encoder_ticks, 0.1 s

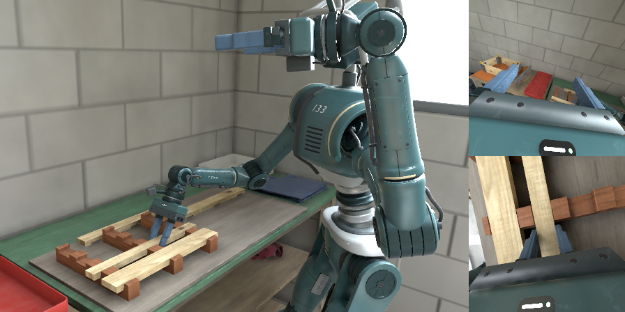R joints 33 15 -37 83 -141 74 -16, 547 -67 56, 31 37 -87, 76 -65 0, 34. L joints 31 71 43 107 -79 83 -6, 372 440 637, 90 -43 -12, -44 -90 -5, 110. Torso joints 465. Base. Camera 434 1098 637, -9 -96 -26, -100 8 4
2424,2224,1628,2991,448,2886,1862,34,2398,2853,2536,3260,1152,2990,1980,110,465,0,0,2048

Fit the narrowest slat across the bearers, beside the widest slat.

2423,2223,1627,2985,448,2880,1859,20,2398,2854,2534,3260,1152,2989,1980,110,465,0,0,2048
